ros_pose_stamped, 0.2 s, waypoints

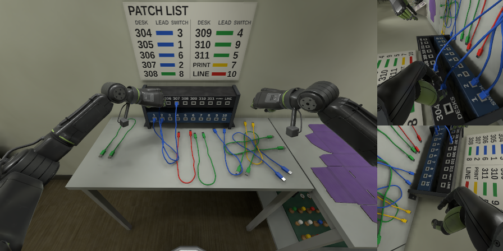R 590 -303 1012, 62 -33 -71, 47 88 0, 15, tips 15 25 125, 15 67 126, 6 43 74, -10 40 66, -22 39 60. L 666 138 983, 76 -2 -64, 2 100 -1, 0, tips 17 -37 123, 16 -58 125, 6 -44 68, -10 -40 60, -21 -40 54. Base. Head 0 42. Camera 104 -1 1350, 75 0 -66, 0 -100 0
right_pose: {position: {x: 0.5903, y: -0.3033, z: 1.0117}, orientation: {x: 0.222, y: 0.897, z: -0.092, w: 0.371}}
right_gripper: {position: 0.0148}
right_thumb: {thumb_x: 0.0152, thumb_y: 0.0254, thumb_z: 0.1247}
right_index: {index_x: 0.0153, index_y: 0.0671, index_z: 0.1256}
right_middle: {middle_x: 0.0059, middle_y: 0.0434, middle_z: 0.0744}
right_ring: {ring_x: -0.0099, ring_y: 0.0401, ring_z: 0.0664}
right_little: {little_x: -0.0216, little_y: 0.0388, little_z: 0.0599}
left_pose: {position: {x: 0.6657, y: 0.1381, z: 0.9835}, orientation: {x: 0.008, y: 0.907, z: -0.007, w: 0.421}}
left_gripper: {position: 0.0000}
left_thumb: {thumb_x: 0.0167, thumb_y: -0.0367, thumb_z: 0.1233}
left_index: {index_x: 0.0165, index_y: -0.0584, index_z: 0.1249}
left_middle: {middle_x: 0.0064, middle_y: -0.0440, middle_z: 0.0681}
left_ring: {ring_x: -0.0097, ring_y: -0.0400, ring_z: 0.0601}
left_little: {little_x: -0.0210, little_y: -0.0403, little_z: 0.0544}
base: {forward: 0.0000, left: 0.0000, turn_left: 0.000}
head: {pan: 0.000, tilt: 0.726}

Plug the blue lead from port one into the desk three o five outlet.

right_pose: {position: {x: 0.5913, y: -0.3032, z: 1.0110}, orientation: {x: 0.222, y: 0.897, z: -0.092, w: 0.370}}
right_gripper: {position: 0.0149}
right_thumb: {thumb_x: 0.0153, thumb_y: 0.0255, thumb_z: 0.1247}
right_index: {index_x: 0.0155, index_y: 0.0678, index_z: 0.1255}
right_middle: {middle_x: 0.0058, middle_y: 0.0433, middle_z: 0.0750}
right_ring: {ring_x: -0.0099, ring_y: 0.0402, ring_z: 0.0670}
right_little: {little_x: -0.0214, little_y: 0.0388, little_z: 0.0599}
left_pose: {position: {x: 0.6730, y: 0.1386, z: 0.9834}, orientation: {x: 0.007, y: 0.906, z: -0.006, w: 0.424}}
left_thumb: {thumb_x: 0.0205, thumb_y: -0.0747, thumb_z: 0.1014}
left_index: {index_x: 0.0241, index_y: -0.0194, index_z: 0.1003}
left_middle: {middle_x: 0.0064, middle_y: -0.0439, middle_z: 0.0654}
left_ring: {ring_x: -0.0098, ring_y: -0.0405, ring_z: 0.0574}
left_little: {little_x: -0.0209, little_y: -0.0405, little_z: 0.0527}
base: {forward: 0.0001, left: 0.0000, turn_left: -0.001}
